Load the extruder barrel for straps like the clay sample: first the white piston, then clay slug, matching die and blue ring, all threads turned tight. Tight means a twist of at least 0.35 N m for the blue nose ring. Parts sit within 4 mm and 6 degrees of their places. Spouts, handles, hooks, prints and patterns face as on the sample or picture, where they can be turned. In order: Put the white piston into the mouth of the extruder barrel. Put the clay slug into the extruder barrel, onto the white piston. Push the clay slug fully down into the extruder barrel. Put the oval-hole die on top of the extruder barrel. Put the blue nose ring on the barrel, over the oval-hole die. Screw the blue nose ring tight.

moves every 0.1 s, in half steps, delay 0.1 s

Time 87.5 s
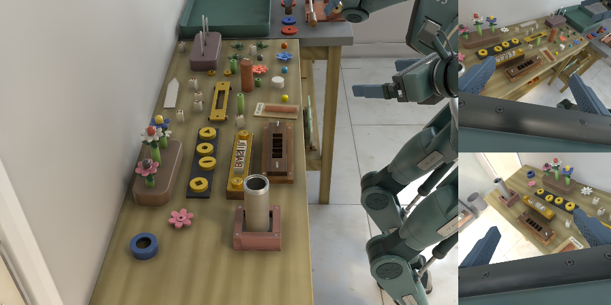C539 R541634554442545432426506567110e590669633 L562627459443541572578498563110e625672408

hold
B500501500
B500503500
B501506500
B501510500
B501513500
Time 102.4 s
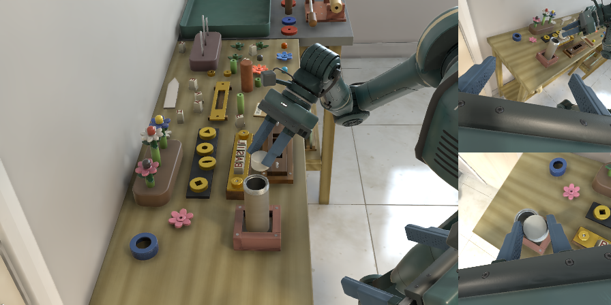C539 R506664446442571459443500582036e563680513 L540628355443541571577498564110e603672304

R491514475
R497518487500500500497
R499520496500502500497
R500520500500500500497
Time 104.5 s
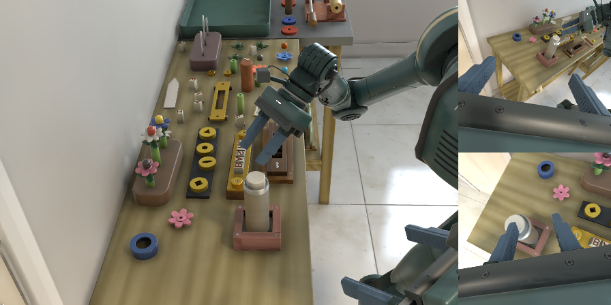C539 R504663454437570467453500588051e563678516 L540627355443541571577498564110e603672304

R497496612500526500500
R499500613500526500500
R499502613500528500500e557496546
R500504611500528500500e559498538
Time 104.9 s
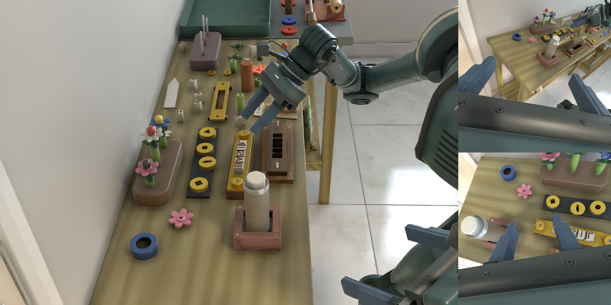C539 R503663478432571479471500596051e574675529 L540627355443541571577498564110e603672304

R499508613500528500500e560494536
R499508613500526500500e558492534
R499508613500526500500
R502510611500528500500
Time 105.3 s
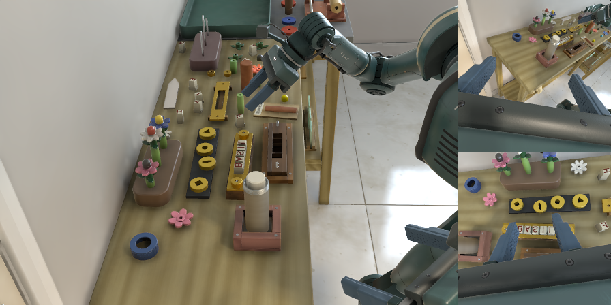C539 R503664502430571493491500600051e586674537 L540627355443541571577498564110e603672304

R502510611502528500500
R501510613502528500500e540496513
R501512613500526500500
R502514611500526500500
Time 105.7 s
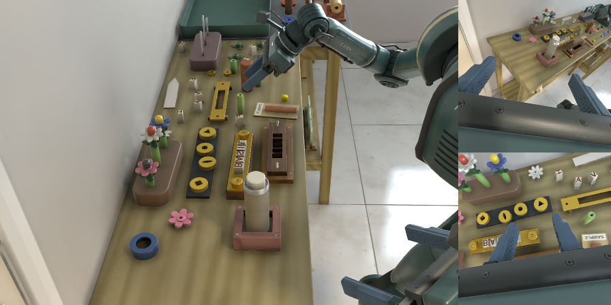C539 R503667527430571508511500599051e597672542 L540627355443541571577498564110e603672304

R502514611500528500500
R502516609500528500500
R502518609500528500500e510500502
R504518610502526500500e504500501
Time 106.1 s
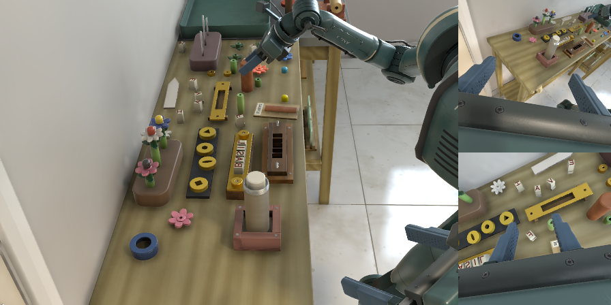C539 R503670551433571522531500595051e602671544 L540627355443541571577498564110e603672304

R504518610502526500500
R504520610500528500500
R503522603500526500500
R502524593502524500500
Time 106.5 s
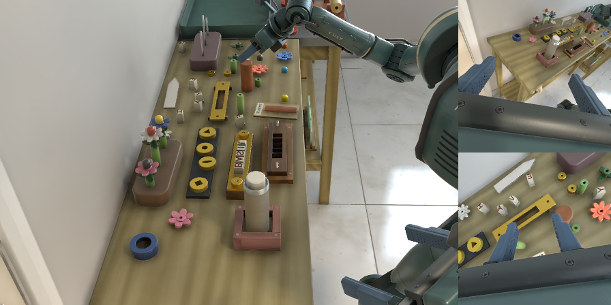C539 R503674575439571534549500587051e602670545 L540627355443541571577498564110e603672304

R503524568502518500500
R503520542500512500500
R500512518500506500500
hold
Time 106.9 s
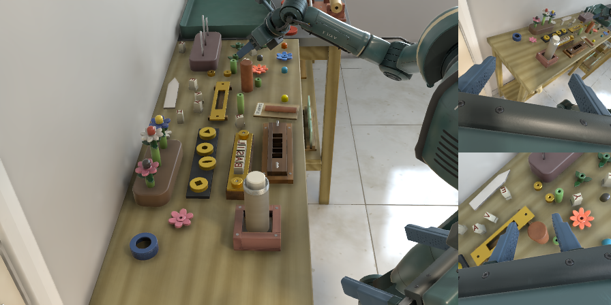C539 R504679588443571542559500581051e601669545 L540627355443541571577498564110e603672304

R500500500
hold
R500502500
R496512499
R495524497500502500500
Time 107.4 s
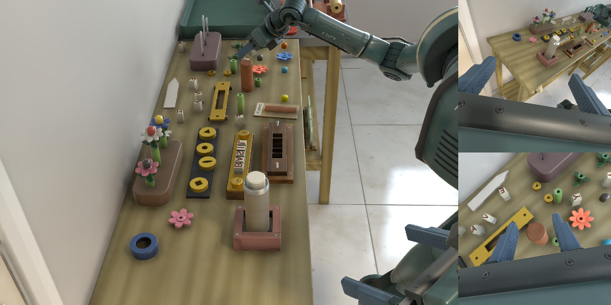C539 R503680588443571542559500581051e600669545 L540627355443541571577498564110e603672304

R495530497
R498532498
R500530500
R500526500
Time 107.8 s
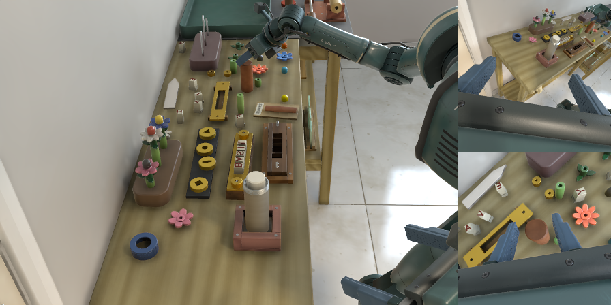C539 R503686588443571542560500580051e601671544 L540627355443541571577498564110e603672304

R500514500
hold
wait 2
R498502500500500500483
R498504500
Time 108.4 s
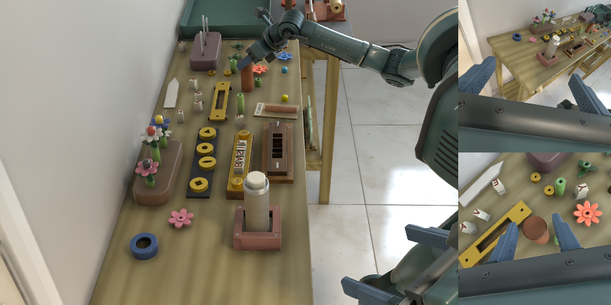C539 R503689588443571542560500580051e601672543 L540627355443541571577498564110e603672304

hold
hold
R500500500500500500497
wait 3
R497478497500498500500e492498500
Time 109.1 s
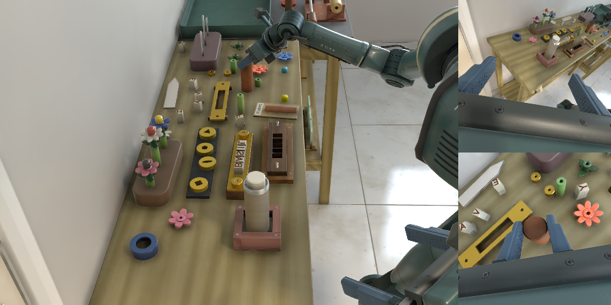C539 R502689588443571543560500580035e601673543 L540627355443541571577498564110e603672304

R492454492500494500500
R482428480500488500500
R478416462500482500500
R476414443500478502500
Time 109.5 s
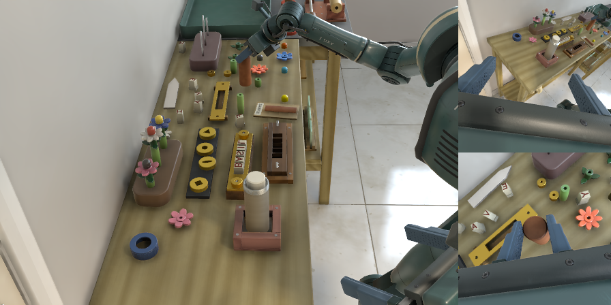C539 R500681585442571540556500583035e598670544 L540627355443541571577498564110e603672304

R479422428500476500500
R482432414502474500500
R486440407502474500500
R491450402500476500500e478496497
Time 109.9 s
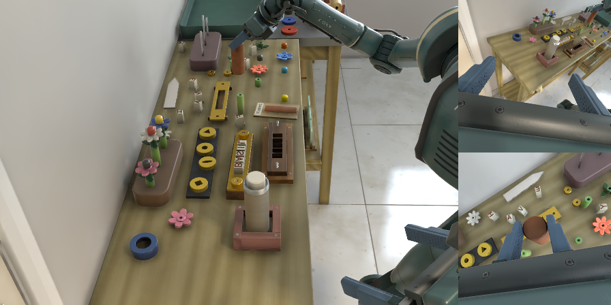C539 R496664570435571529540500591035e594664547 L540627355443541571577498564110e603672304

R494456398500476500500e475500494
R495464394498474500500
R497466393498474500500
R498472391500476502500
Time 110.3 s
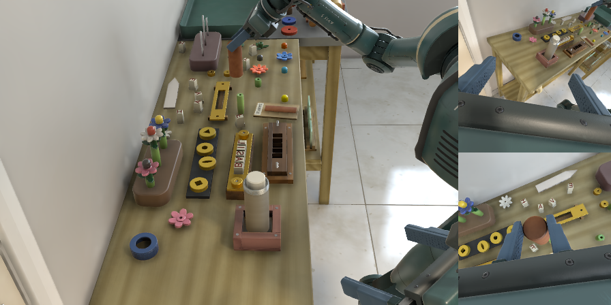C539 R495654548431571517523499597035e589663546 L540628355443541571577498564110e603672304

R500476389500476502500
R503478388500474500500e461504481
R503480388500474500500e454504477
R504484390500476500500e454502477
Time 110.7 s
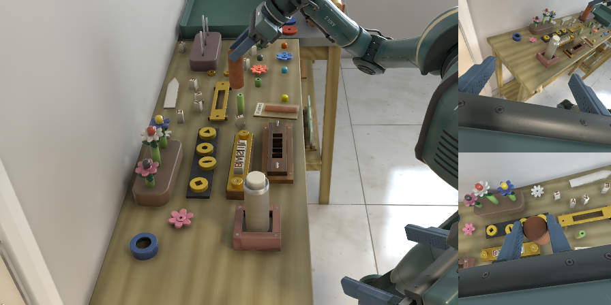C539 R495649524429571503504500600035e582663543 L540627355443541571577498564110e603672304

R506486389500476500500e456498478
R506488389500474500500e462484487
R506490389500474500500e460484485
R508492389500476500500e453490473
